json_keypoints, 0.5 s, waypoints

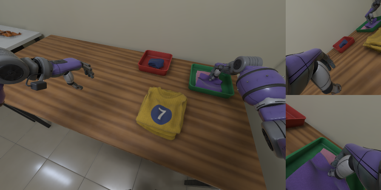R 662 -411 46, 8 7 -99, 98 -21 7, 0, tips 17 38 125, 21 53 126, 4 52 127, -12 45 121. L 503 240 178, 19 -12 -97, -84 49 -23, 49, tips 15 -15 124, 21 -79 125, 3 -80 126, -13 -80 122. Base. Head 0 52. Camera 168 0 506, 62 0 -78, 0 -100 0
{"right": {"points": [652.4, -419.8, 165.0, 652.7, -409.1, 45.0, 672.2, -413.2, 46.4], "thumb": [16.8, 38.3, 125.4], "index": [21.1, 53.2, 126.5], "middle": [4.0, 51.7, 126.8], "ring": [-12.5, 45.0, 120.8]}, "left": {"points": [479.2, 254.1, 294.6, 473.3, 257.3, 169.8, 531.7, 223.3, 185.5], "thumb": [14.5, -15.0, 124.3], "index": [20.9, -79.0, 125.4], "middle": [3.5, -79.6, 125.7], "ring": [-12.8, -79.8, 121.8]}, "base": [0.0, 0.0, 0.000], "head": [0.000, 0.902]}

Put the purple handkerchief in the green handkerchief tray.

{"right": {"points": [663.0, -417.8, 164.0, 661.6, -410.4, 43.8, 680.7, -416.2, 44.9], "thumb": [17.0, 58.0, 118.5], "index": [19.7, 38.7, 121.3], "middle": [4.5, 44.7, 123.4], "ring": [-12.5, 44.8, 120.8]}, "left": {"points": [479.3, 254.1, 294.5, 473.3, 257.3, 169.8, 531.8, 223.3, 185.4], "thumb": [14.6, -14.8, 124.3], "index": [20.9, -78.7, 125.4], "middle": [3.5, -79.1, 125.6]}, "base": [-0.1, 0.1, 0.000], "head": [-0.002, 0.902]}
